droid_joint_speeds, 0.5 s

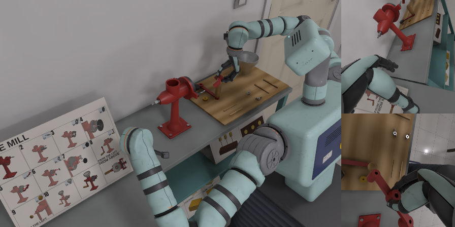R joints 107 55 -73 105 -100 100 -7, 483 -49 1001, 34 60 -73, -56 -50 -67, 16, tips 13 24 104, 20 52 105, 5 52 105. L joints -11 67 54 119 140 -113 13, 336 446 983, 0 -1 -100, -77 64 0, 81, tips 13 10 103, 18 -89 104, 3 -89 105. Torso joints 180. Base. Camera -236 818 1779, 58 -47 -67, -63 -77 0

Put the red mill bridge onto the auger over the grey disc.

[-0.24, 0.13, 0.19, 0.21, -0.09, -0.51, -0.21, 0.98, 0.000, 0.000, 0.000, 0.000, 0.000, 0.000, 0.000, 0.000, 0.000, 0.00, 0.00, 0.00, 0.00, 0.00, 0.00, 0.00, 0.00, 0.000, 0.000, 0.000, 0.000, 0.000, 0.000, 0.000, 0.000, 0.000, 0.000, 0.000, 0.000, 0.000]
